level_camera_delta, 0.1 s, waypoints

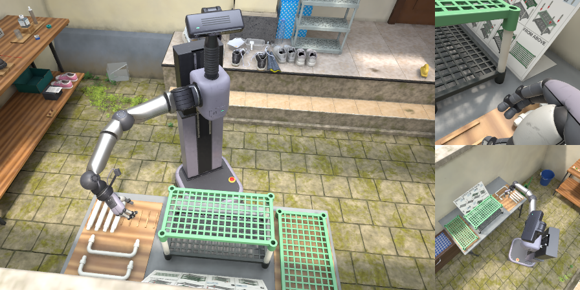R -321 1048 608, 45 82 34, 40 15 -90, 33, tips 13 17 104, 19 62 106, 6 62 105, -8 34 55. Base. Camera 1196, 1 74 67, 100 -2 0

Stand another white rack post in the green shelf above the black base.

R478513502477484513501t500500500i500500500m500501500r500500500 B500500500
